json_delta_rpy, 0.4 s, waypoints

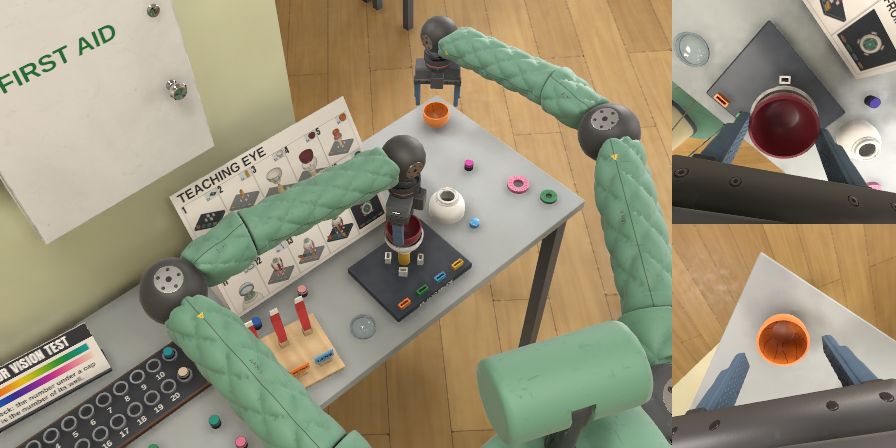R 1058 -323 82, 0 0 -100, -50 -86 0, 86. L 675 -46 152, 0 0 -100, 76 -64 0, 76. Base. Camera -231 373 1418, 60 -18 -78, -38 -92 -8

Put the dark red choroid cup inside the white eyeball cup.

{"right": {"position": {"x": -0.2, "y": 0.0, "z": 0.3}}, "left": {"position": {"x": -0.6, "y": 0.2, "z": -15.7}, "grip": 0.62}, "base": {"forward": 0.0, "left": 0.1, "turn_left": 0.0}}
